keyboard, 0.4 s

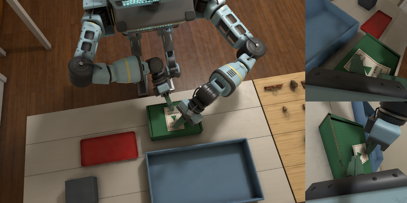R 48 1005 361, 38 55 -75, 8 -82 -56, 0. L 67 1007 273, -57 70 -42, -60 0 80, 0. Base. Camera 1104, -4 93 36, 100 4 0

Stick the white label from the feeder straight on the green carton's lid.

R> d1 r1 z12 L> d1
